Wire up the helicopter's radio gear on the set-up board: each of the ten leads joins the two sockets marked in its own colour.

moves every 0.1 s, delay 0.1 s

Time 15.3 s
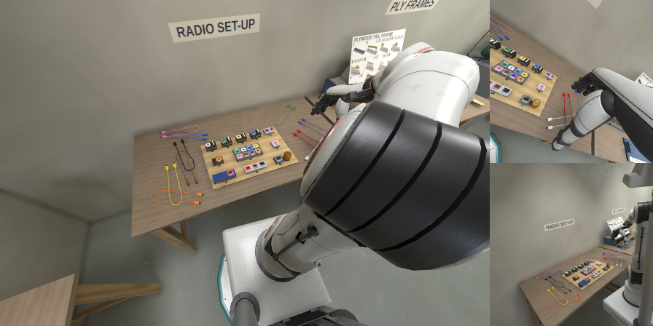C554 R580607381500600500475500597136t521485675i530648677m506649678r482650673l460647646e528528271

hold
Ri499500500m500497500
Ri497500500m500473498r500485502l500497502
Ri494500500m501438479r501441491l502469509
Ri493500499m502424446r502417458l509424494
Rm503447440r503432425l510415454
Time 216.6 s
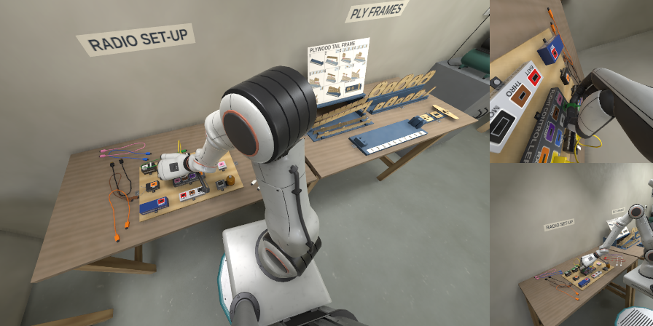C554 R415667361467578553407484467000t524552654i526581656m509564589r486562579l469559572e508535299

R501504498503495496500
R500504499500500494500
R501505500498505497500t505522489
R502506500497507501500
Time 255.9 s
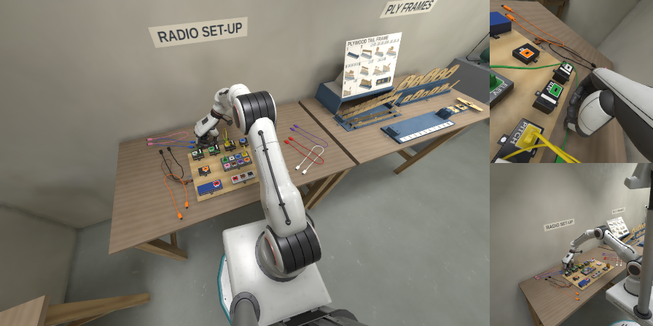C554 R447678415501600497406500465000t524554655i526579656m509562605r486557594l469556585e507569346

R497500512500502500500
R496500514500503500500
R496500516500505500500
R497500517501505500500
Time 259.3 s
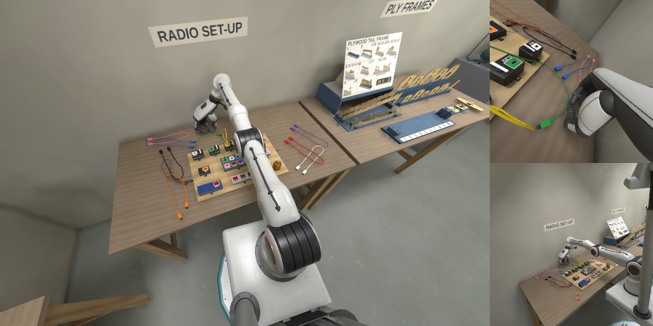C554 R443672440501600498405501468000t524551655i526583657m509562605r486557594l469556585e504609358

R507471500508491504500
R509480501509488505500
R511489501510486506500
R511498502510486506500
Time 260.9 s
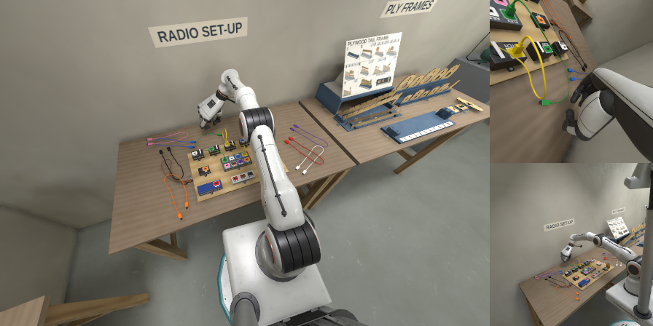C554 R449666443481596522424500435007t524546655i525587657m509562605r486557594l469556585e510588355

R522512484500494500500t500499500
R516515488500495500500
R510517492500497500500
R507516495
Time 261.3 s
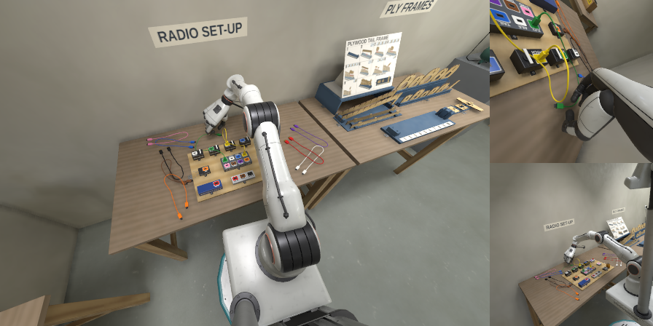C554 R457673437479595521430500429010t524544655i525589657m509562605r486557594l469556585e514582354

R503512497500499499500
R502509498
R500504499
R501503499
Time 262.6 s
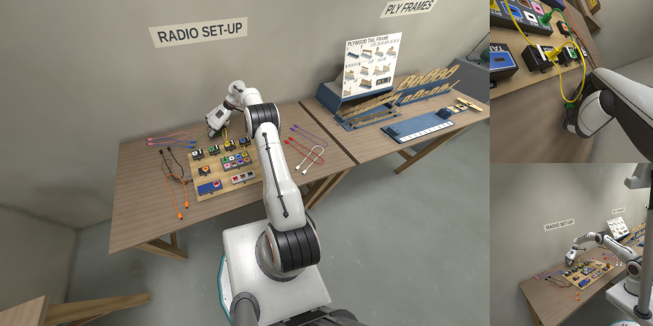C554 R458678436479596521430500428002t524550655i525585656m509561605r486557594l469556585e513583355

Rt500500499i500499500m500500499r500500499l501500499
Rt501501498m500500496r500500496l501500496
R502500499t501503499i501496500m500499495
R501497499500501500500i500497500m500500495r500500496l501500496
R497497497499506499500m500500496r500500496l500501497
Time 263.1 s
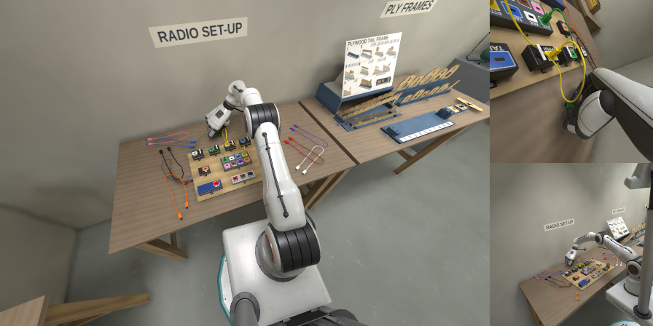C554 R458678436479596520430500428001t525550653i526584655m509561602r486557591l470556582e514583355

R492498495498512499500t500502499i500498499m500501497r500501496l500501497
R489499494498514498500m500501497
R490499494498515498500t500502500r499502498l500501498
R490499494498515499500i500498500
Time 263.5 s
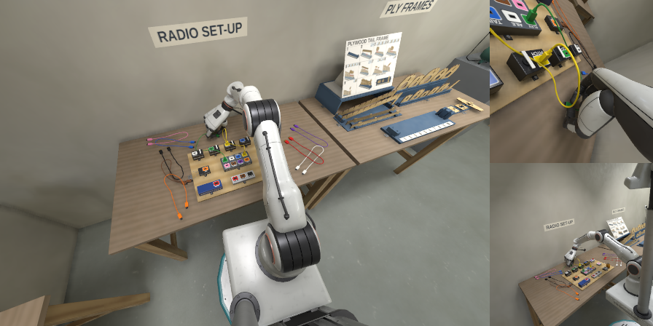C554 R455677434485597520419500442000t525552653i526582655m509562596r486558586l470557578e512576351

R490499494499514499500
R492499493499514499500t500502500
R495500493498514499500i500498499
R497500492498514500500t500503499i500497499
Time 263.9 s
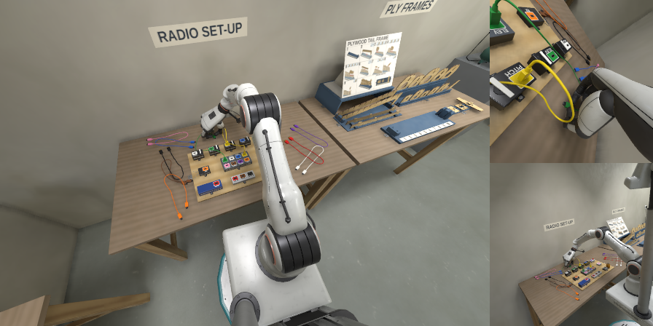C554 R451677432491598520409500459000t525552654i526582656m509562596r486559585l469558577e511570347

R497500492498513500500
R496500492498513499500r500500499
R496500492499513499500
R499500490498512500500
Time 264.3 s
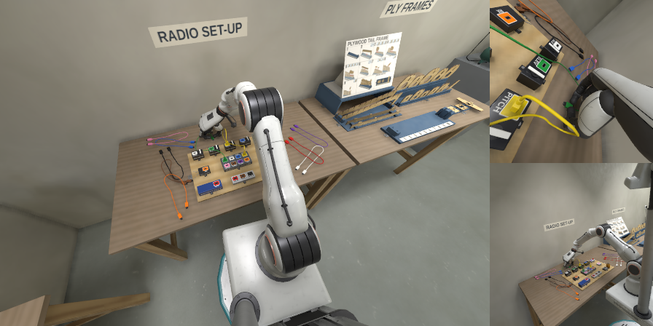C554 R450678429497598517402500482000t524552654i526582656m509562596r486559585l469558577e511563342

R501500488497511500500
R502500488497511500500
R502500489498510500500t501504499i501496498m500500499r500501499
R502499493499506500500m500501497r500501498l501500499
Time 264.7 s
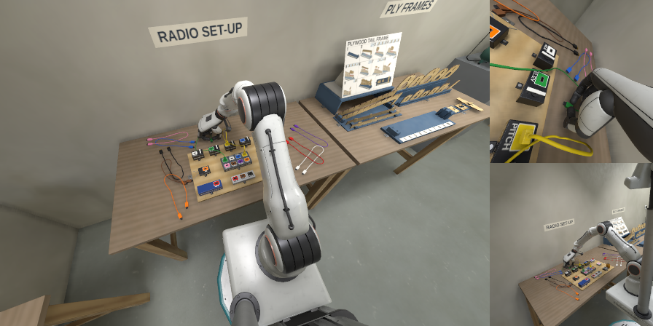C554 R450678424500599513400500500000t524552653i526582656m509562596r486559585l469558577e511558338

Rt501505499i501495498m500501496r500501497l501501498
Rt501504499m500501496r500501497l500501497
Ri500496498r500501497
Rt501505498i501495497m500500498r499501498
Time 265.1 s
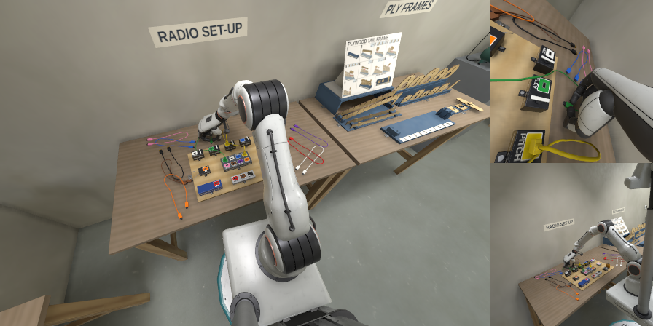C554 R450678423500599513400500503000t524552654i526582657m509564591r486560582l469559574e511557337

R500499499t501507497i502493496
R500496499l501501499
R501492499t500505498i500495497m500501499r500501499
R501487500t500502499i500497499
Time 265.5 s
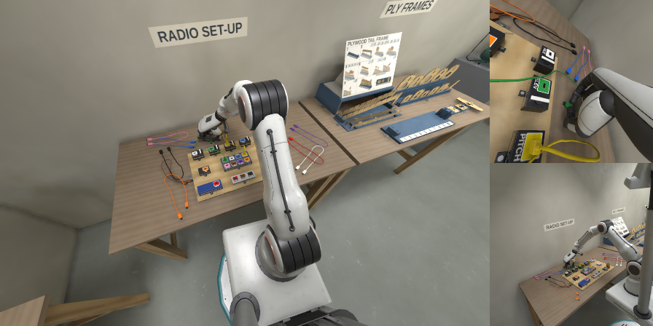C554 R450677423500599513400500503000t525553654i526582656m509563590r485560580l469559573e511557337

R501482500m500500501l500499500
R501478500r500500501l500499501
R501478499t500503499m500499502
R501481499
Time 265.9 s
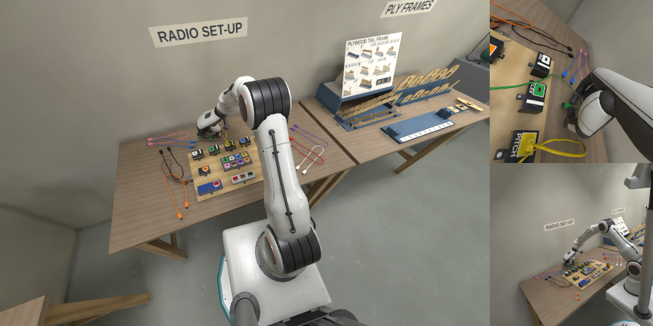C554 R450669423500599513400500503000t524552654i526582656m509564590r486561580l468559573e512553334

R500489499
R500496500
hold
hold
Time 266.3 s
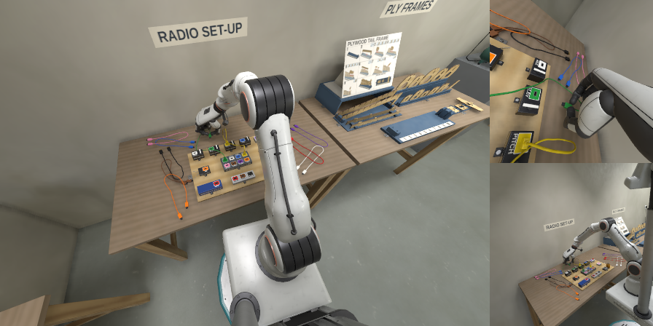C554 R450665423500599513400500503000t524552654i526582656m509563591r486561581l469559573e512553333

hold
R501508499498500500500
R501519499497500500500
R501524499497500500500t501504498i500496498l501500500
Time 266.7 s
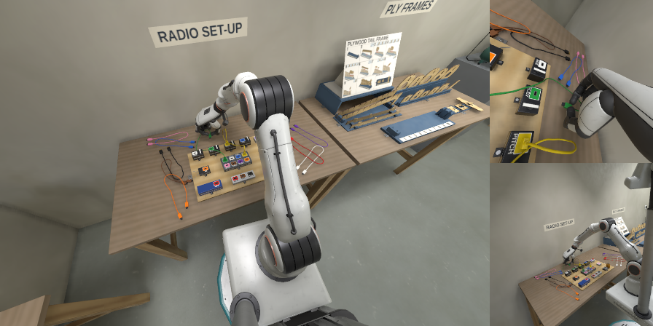C554 R450667423500599512400500503000t524552654i526582656m509563591r486561581l469559573e512553334

R501521499497500500500i500497499
R501515499
R501509499
R501503499
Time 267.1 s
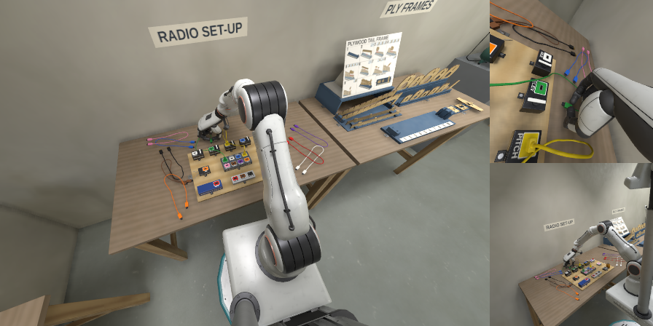C554 R450676423501600507400501503000t524553654i526582657m509563591r486561581l469559573e511559338

R500501499
R500501499
Ri501496498
Rt501505498i501495498m500500499
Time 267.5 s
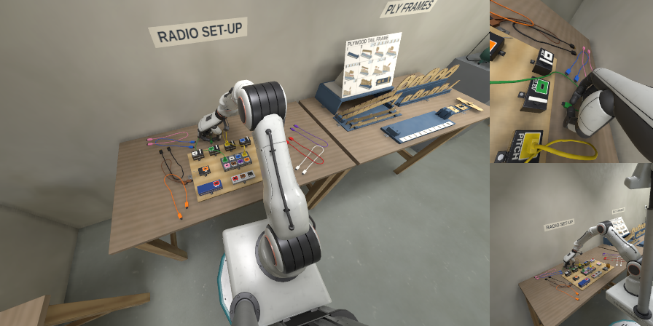C554 R450677423501600508400500503000t524552654i526582656m509563591r486561581l469559573e511559339

Rt501506498r500500499
Rt501505498i501496498
Rt500502499i500499499
Rt500499500i500501500m500500501r500500501
Rt500498500i500502500
Rt500497500i500502500
Rt500497500i499503500
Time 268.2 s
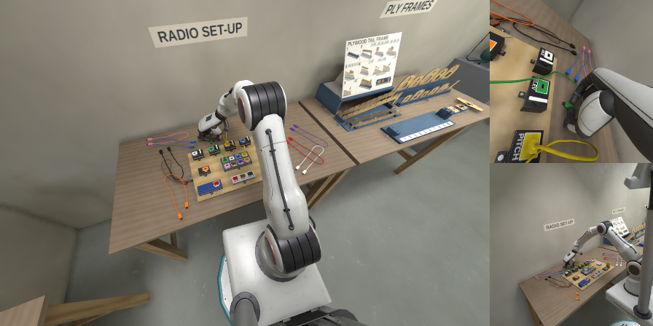C554 R450678423501600507400500503001t524551654i526583656m509563591r486560581l469559573e511559339

hold
Rt500498500m500499506r500497504l500500503
Ri500501500m500498510r500498506l500499505
R501500499499498501500t500499501m500499510r500499506l500499505
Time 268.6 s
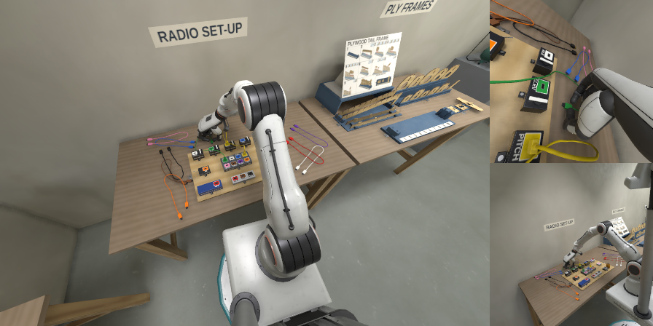C554 R450678423501600507400501503004t524548654i525586656m509562597r486558585l469558576e511559339

R501502499498496501500m500500503r500499503l501497507
R501503499497496500500m499500503r500500503l501498504
R500504499497496500500m499500503r500500503l501499504
R500504498499497500500r500500503
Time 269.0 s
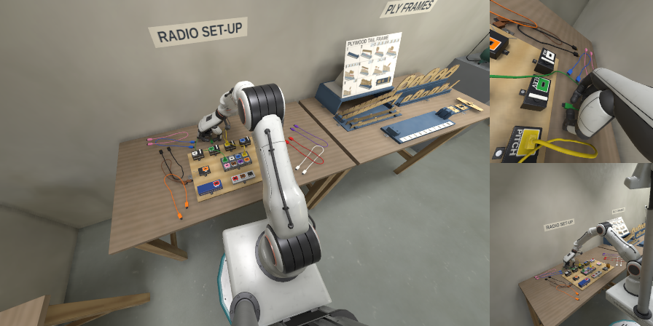C554 R450678423500600504400500497004t524547655i525586655m509561603r486558590l469556583e510562341

R501503498i499501502m500501502r500500503
Rr500499502
hold
hold
R501500498499497499500
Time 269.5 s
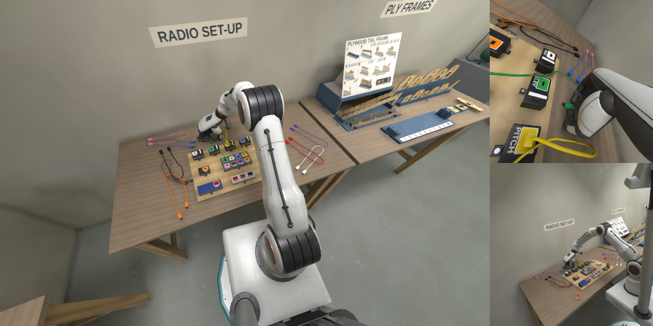C554 R450678423499600504400500496005t524547655i525585655m509562604r486557593l470556584e510562342

R502497497499494499500i499502503
R502498496500490500500
R502499496500486500500
R502500497500487500500
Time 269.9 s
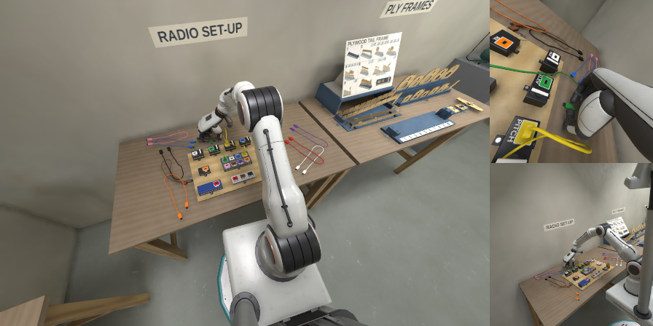C554 R450677422499600504402500481006t524548655i525587658m509562605r486557593l470556584e510565344

R502502497500490500500
R502504497i500499499
R502506498
R502506498
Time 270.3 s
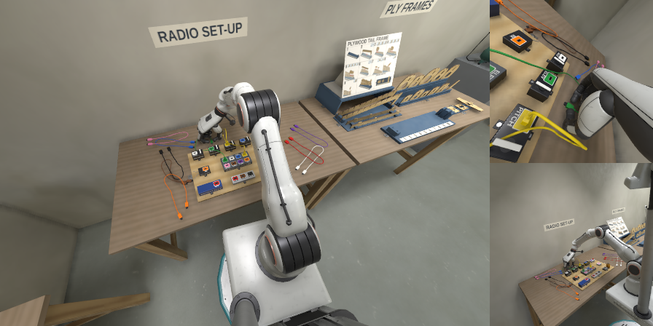C554 R450678421499600504404500472005t524548655i525586656m509562605r486557593l470556584e510567345

hold
hold
Rt500505500i500496501m500500501r500500501l500500501
hold
R503504499500499500500
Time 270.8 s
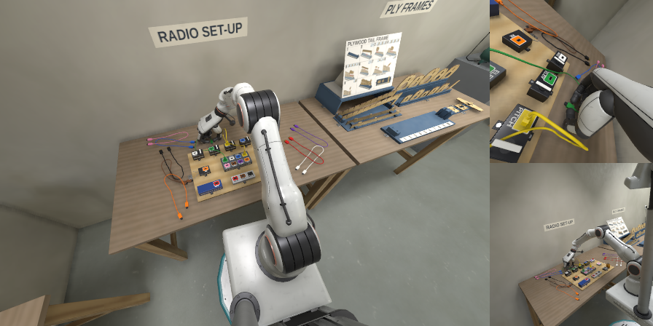C554 R450678421499600504404500472002t524550655i525584656m509562605r486557593l469556585e510568345

Rt500499500i500501501
R502504499t500501498i500498499m500500499r500500498l501500498
Rt501504497i501495498m500500495r500500496l501500496
Rt501507497i501493498r500500496
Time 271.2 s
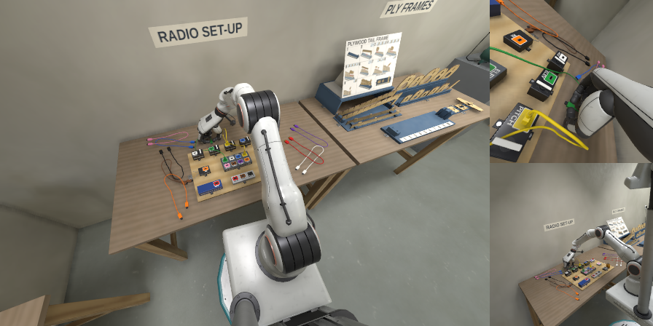C554 R450678421498600504404500471000t524551654i526583655m509561604r486557593l470556584e510568346

Rt501506498m500500495r500500496l501501496
R502500499m500500496r500500496l501501496
R502497499t501506498m500500496r500500496
R502493499t501507497i501494498m500500496r500501496l500501497
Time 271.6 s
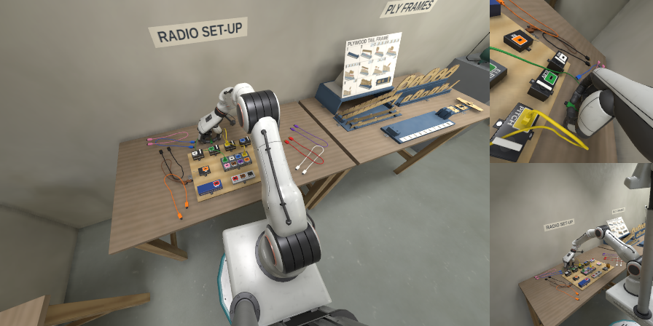C554 R450678421499600504404500471000t524552654i526582655m509562597r486557586l470557578e510568345

R501488499m500500496r500501496l500501497
R501483499i501493497m500500496r499501496l500501497
R501479499m500500496r499501497l500501497
R501477499
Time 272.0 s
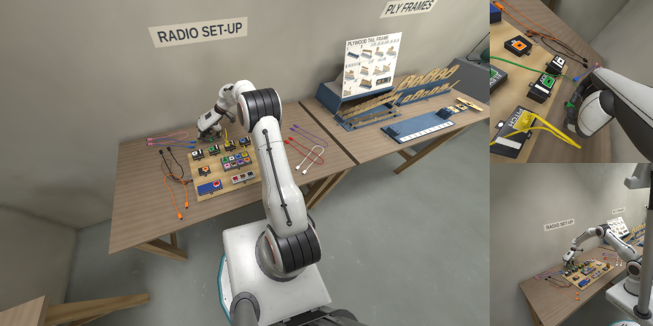C554 R450672421499600504404500471000t524552654i526582656m509562592r486558582l470558574e510565343

R501479499m500502498r500502498l500501498
R501486499
R500493500
Rm500501499r499502499
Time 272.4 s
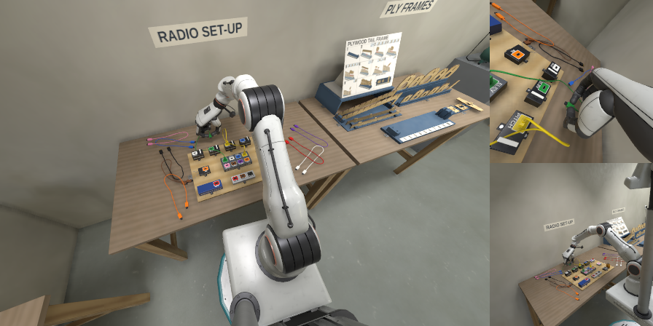C554 R450665421499600504404500471000t524552654i526582656m509563590r486559580l469559572e511563342

hold
R501499499
hold
R501496498
R501486494
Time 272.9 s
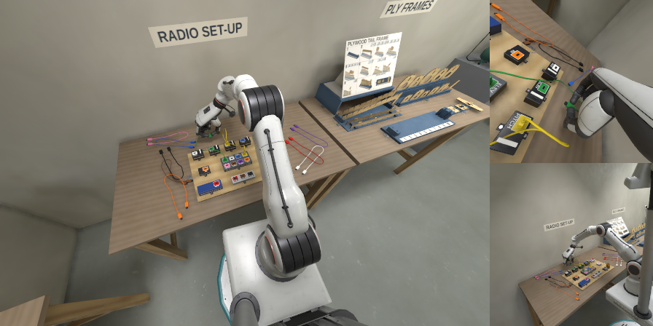C554 R450665421499600504404500471000t524552654i526582656m509564589r485561579l469559572e511562341

R500474489499500500500
R500461482497500499500
R500457475496499498500
R499467464495498498500
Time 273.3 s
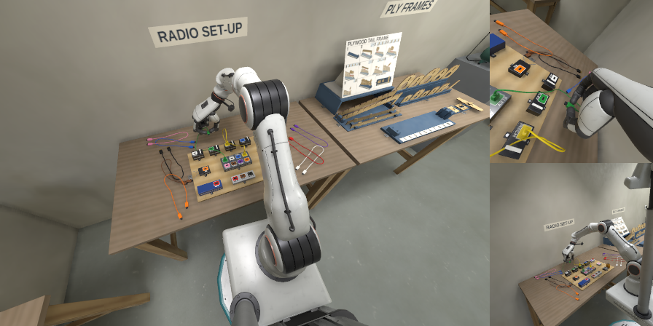C554 R450650414500600501404500471000t524552654i526582656m509564589r485561579l469559572e512554334

R498482453493498498500
R498497448492498498500
R498506447492498498500
R498513447492498497500
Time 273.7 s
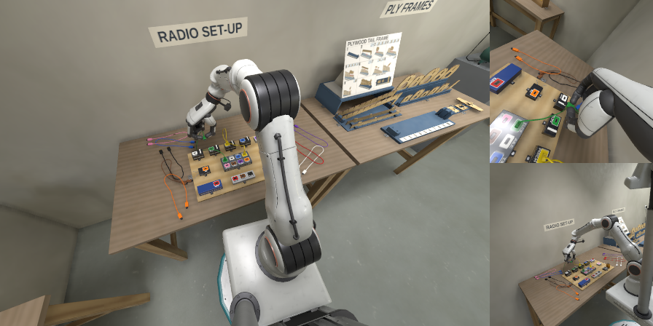C554 R449647395502600493405500469000t524552654i526582656m509564589r485561579l469559572e512547326

R499516448492498497500
R499519449493498498500
R499522452494499499500
R499527458495499499500
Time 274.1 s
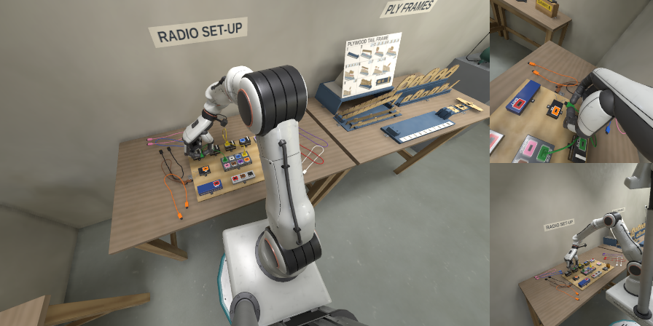C554 R449656370507598483406501466000t524552654i526582656m509564589r485561579l469559572e512541317

R500529467496499499500
R500525478
R501519487
R501509494
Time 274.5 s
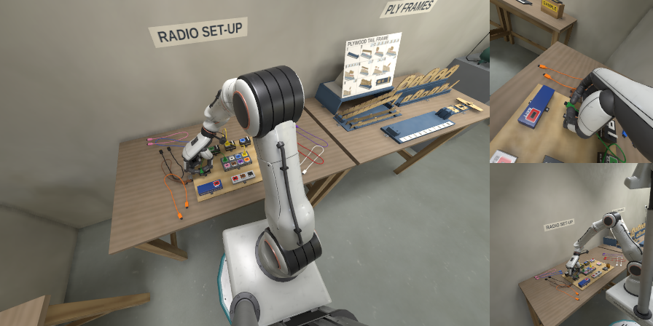C554 R448667359508597479406501465000t524552654i526582656m509564589r485561579l469559572e510542317

hold
hold
R501500499
R502505498t500506498
R503510497i501494497
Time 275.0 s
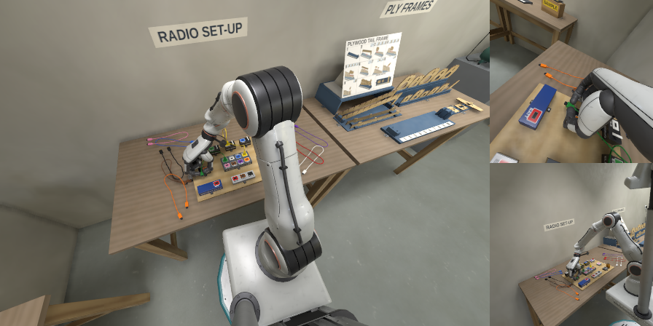C554 R448668359508597479406500465000t524552654i526582656m509564589r485561579l469559572e510542317

R503510498
R502507500t501505498
R501505501
R500505501
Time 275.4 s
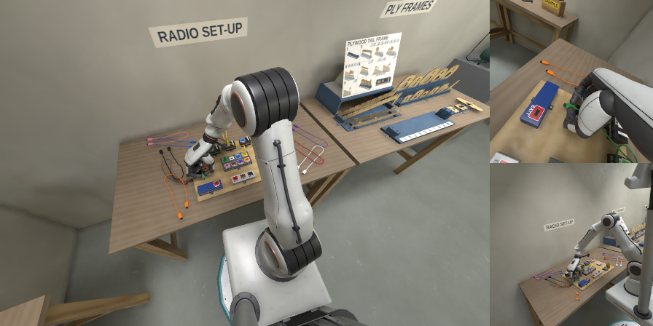C554 R449672358508597479406500465000t524552654i526582655m509564589r485561579l469559572e509543319

R500504502i501495498
R499504503t500504499
R500505502t499505499
R500505501
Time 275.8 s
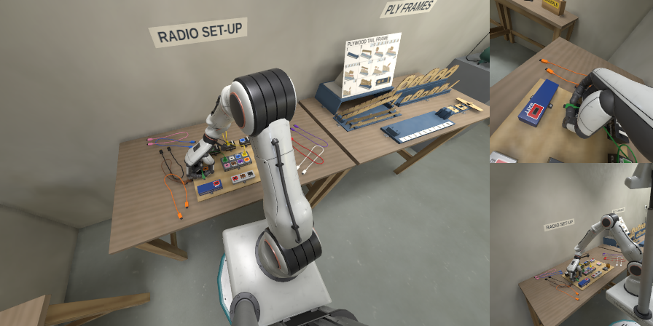C554 R448674359508598479406500465000t527551654i526581655m509564589r485561579l469559572e508544321

R501505500
R501506499
hold
hold
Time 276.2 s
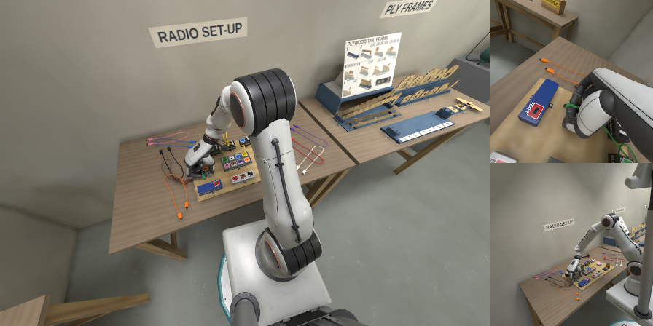C554 R448674359508598480406500465000t527552654i526581655m509564589r485561579l469559572e508544320

R500504499t498503500i500496499
R501503499t499501500i500499500
Rt500499500i500501500
R500503500
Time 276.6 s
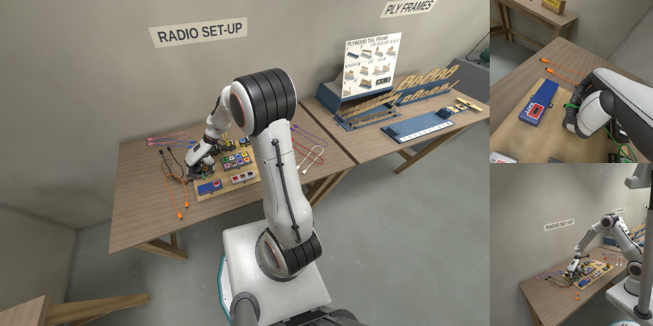C554 R449674359508598480406500465000t526551653i526582655m509564589r485561579l469559572e508544320

R500503500
R500503500t499501500i500499500
hold
hold
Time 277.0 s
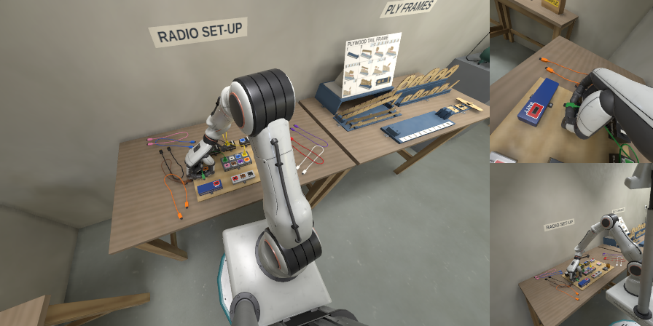C554 R448675359508598479406501466002t528550653i526583655m509564589r485561579l469559572e508544321

hold
Rt497507498i501494498m500498515r500496513l501496511
Rt499516494i503486494m500498511r500497509l501497508
Rt500522489i504481489m500499503r500500503l501499502
Rt500522489i503481489r500501496
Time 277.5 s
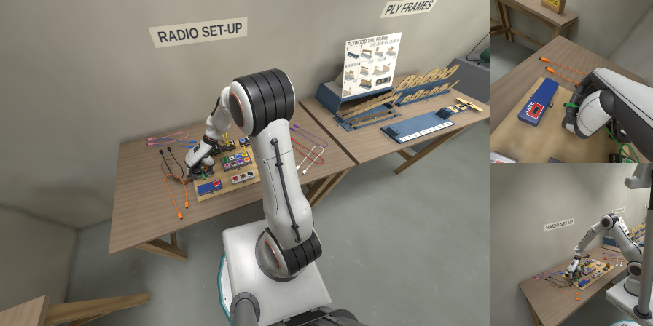C554 R449675359508598480406501466000t527552653i527581655m509562600r486558589l469556580e508544321

R500500499t500522489m500500496r500501496l501501497
R500497498m500500496r500501496l501501497
R500491497m500500496r500501496l500501497
R501485496i497481489m500500496r500501496l500501497
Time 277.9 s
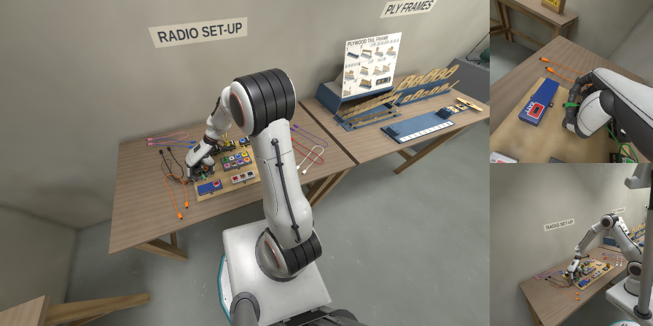C554 R449675359508598479406501466000t526552654i533580656m509562594r486559584l470558576e508544320

R502477496m500501497r500501497l500501498
R502471498
R502461503502500501500i500480488m500502498r499502499l500501499
R503451510507499503500
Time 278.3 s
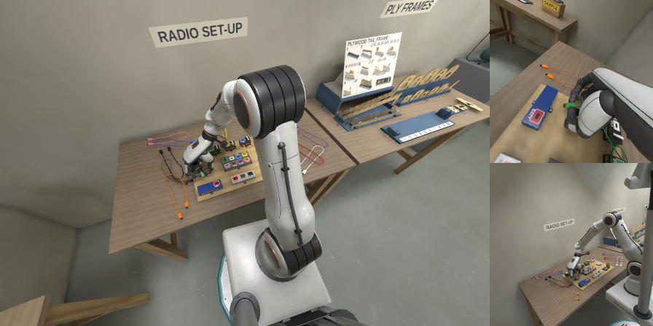C554 R449663358508598480406500465000t523553654i529581656m509563590r486560580l469559573e512539312

R505449519514498506500
R507457529520498509500
R509471536523498510500
R509486536523498510500
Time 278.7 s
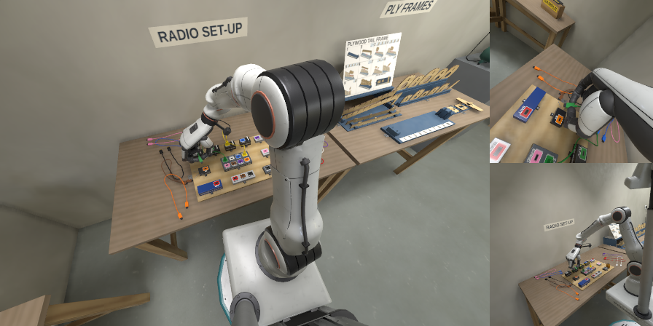C554 R450645368499600500407499464000t523553654i527581655m509564589r485561580l468560572e519533302

R507497533521498509500
R506503530519498508500
R506507528518498507500
R506510525517498507500
